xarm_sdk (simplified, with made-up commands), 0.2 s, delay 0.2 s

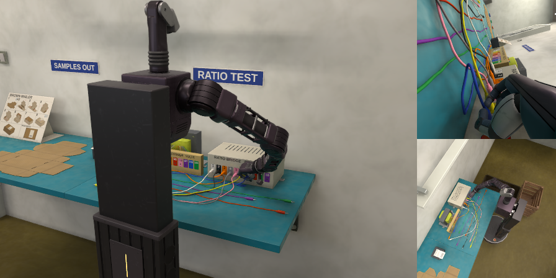R 539 -109 40, 53 23 -82, -7 97 23, 0, tips 17 30 90, 16 45 91, 6 36 55, -9 34 50, -18 33 45. Base. Camera -935 -718 724, 84 46 -30, 48 -88 0
arm.set_servo_cartesian([538.5, -109.3, 40.1, 164.2, 32.0, 175.5])
arm.set_gripper_position(0)
arm.move_thumb(16.8, 29.6, 90.0)
arm.move_index(16.3, 44.7, 90.8)
arm.move_middle(5.5, 36.5, 55.5)
arm.move_ring(-8.5, 33.5, 50.1)
arm.move_little(-17.6, 32.5, 45.4)
base.move(0.0, 0.0, 0.0)

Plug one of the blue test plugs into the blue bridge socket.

arm.set_servo_cartesian([541.8, -110.6, 40.9, 164.3, 32.1, 175.1])
arm.move_thumb(18.7, 55.7, 71.1)
arm.move_index(21.3, 22.7, 71.7)
arm.move_middle(5.5, 37.5, 52.9)
arm.move_ring(-8.3, 35.2, 46.9)
arm.move_little(-17.5, 33.5, 43.9)
base.move(0.2, 0.0, 0.0)
